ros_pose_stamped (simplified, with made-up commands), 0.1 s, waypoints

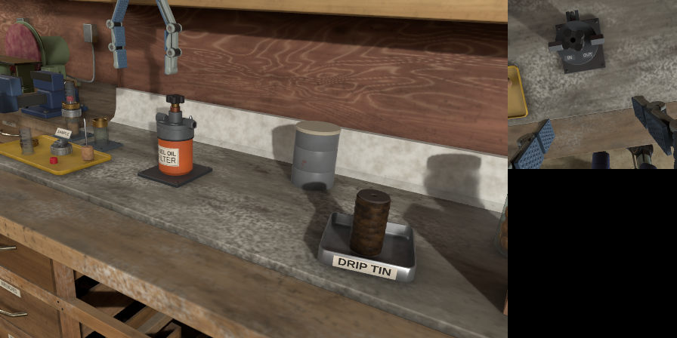R 475 294 251, 1 0 -100, 53 -85 0, 100. Base. Camera 197 -452 342, 55 76 -35, 82 -57 6
pose: {position: {x: 0.4748, y: 0.2937, z: 0.2508}, orientation: {x: 0.962, y: 0.274, z: 0.004, w: 0.001}}
gripper: {position: 0.0996}
base: {forward: 0.0000, left: 0.0000, turn_left: 0.000}

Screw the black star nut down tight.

pose: {position: {x: 0.4668, y: 0.2875, z: 0.2528}, orientation: {x: 0.958, y: 0.287, z: -0.001, w: 0.003}}
base: {forward: 0.0000, left: -0.0002, turn_left: 0.000}
